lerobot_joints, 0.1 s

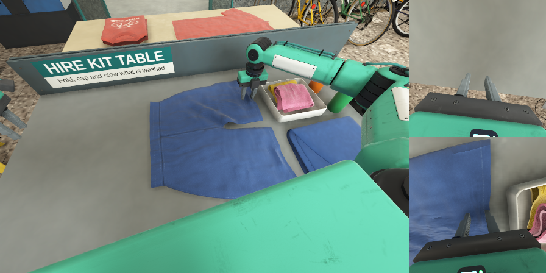R joints 73 56 -80 89 81 -87 42, 624 -395 22, -1 -1 -100, -17 -98 1, 34. L joints 87 62 -84 92 89 -93 -68, 611 425 126, -1 -1 -100, -99 13 0, 34. Torso joints 565. Base. Camera 124 -23 545, 55 -18 -82, -32 -95 0
{"right_j1.pos": 73.4, "right_j2.pos": 56.3, "right_j3.pos": -79.6, "right_j4.pos": 89.0, "right_j5.pos": 80.5, "right_j6.pos": -86.9, "right_j7.pos": 42.2, "right_grip.pos": 31, "left_j1.pos": 87.0, "left_j2.pos": 61.7, "left_j3.pos": -84.1, "left_j4.pos": 91.6, "left_j5.pos": 89.2, "left_j6.pos": -93.1, "left_j7.pos": -67.8, "left_grip.pos": 31, "t1.pos": 564.7, "forward.pos": 0.0, "left.pos": 0.0, "turn_left.pos": 0.0}

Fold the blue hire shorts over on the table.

{"right_j1.pos": 73.5, "right_j2.pos": 56.3, "right_j3.pos": -79.6, "right_j4.pos": 88.9, "right_j5.pos": 80.6, "right_j6.pos": -87.1, "right_j7.pos": 41.6, "right_grip.pos": 31, "left_j1.pos": 86.9, "left_j2.pos": 61.2, "left_j3.pos": -84.1, "left_j4.pos": 91.6, "left_j5.pos": 89.1, "left_j6.pos": -93.1, "left_j7.pos": -67.2, "left_grip.pos": 31, "t1.pos": 564.7, "forward.pos": -0.1, "left.pos": 0.1, "turn_left.pos": 0.0}
